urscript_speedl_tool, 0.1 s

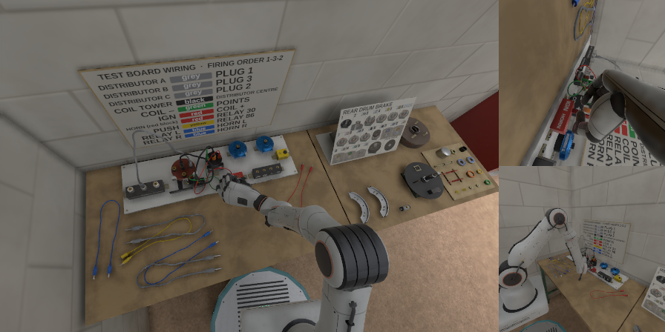R 22 919 381, -19 47 86, -98 -5 -19, 7, tips 24 46 154, 25 88 157, 9 62 105, -14 57 94, -30 56 84. Base. Camera 989, 10 89 44, 99 -11 0

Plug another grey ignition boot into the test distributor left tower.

speedl(in_tool([0.018, -0.003, -0.142, 0.08, 0.79, -0.02]), a=5)
rq_move(241)
set_thumb([0.000, 0.000, 0.000])
set_index([0.000, 0.000, 0.000])
set_middle([0.000, 0.000, 0.000])
set_ring([0.000, 0.000, 0.000])
set_little([0.000, 0.000, 0.000])
set_base([0.000, 0.000, 0.00])
